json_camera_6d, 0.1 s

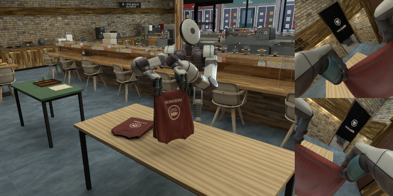R 74 -30 1643, 18 98 3, 43 -6 -90, 0, tips 21 43 154, 30 62 155, 3 60 154. L 251 -64 1731, 18 98 3, -42 5 91, 2, tips 23 -41 154, 30 -63 155, 7 -65 155. Base. Camera 909, -4 -95 -30
{"right": {"position": [0.074, -0.030, 1.643], "rotation": [0.884, -0.172, 0.434, 0.431, -0.055, -0.901], "gripper": 0.000, "thumb": [0.021, 0.043, 0.154], "index": [0.030, 0.062, 0.155], "middle": [0.003, 0.060, 0.154]}, "left": {"position": [0.251, -0.064, 1.731], "rotation": [-0.889, 0.177, -0.423, -0.421, 0.052, 0.906], "gripper": 0.002, "thumb": [0.023, -0.041, 0.154], "index": [0.030, -0.063, 0.155], "middle": [0.007, -0.065, 0.155]}, "base": [0.000, 0.000, 0.000]}

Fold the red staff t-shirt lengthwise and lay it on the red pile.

{"right": {"position": [0.075, -0.031, 1.643], "rotation": [0.884, -0.172, 0.434, 0.431, -0.055, -0.901], "gripper": 0.000, "thumb": [0.026, 0.082, 0.136], "index": [0.028, 0.038, 0.142], "middle": [0.006, 0.049, 0.148]}, "left": {"position": [0.251, -0.065, 1.731], "rotation": [-0.890, 0.175, -0.422, -0.420, 0.053, 0.906], "gripper": 0.000, "thumb": [0.026, -0.081, 0.137], "index": [0.028, -0.035, 0.141], "middle": [0.007, -0.051, 0.148]}, "base": [-0.003, 0.020, -0.120]}
